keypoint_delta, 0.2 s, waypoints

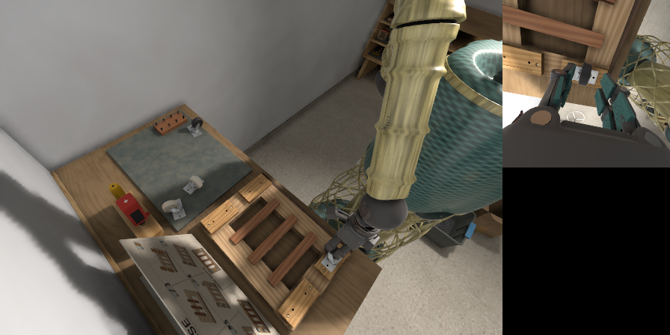R 306 650 208, 1 100 0, 75 0 66, 46. Base. Camera 1652, 6 81 58, 100 -8 0

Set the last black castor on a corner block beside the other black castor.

R486484514499501503503500499 B500500500
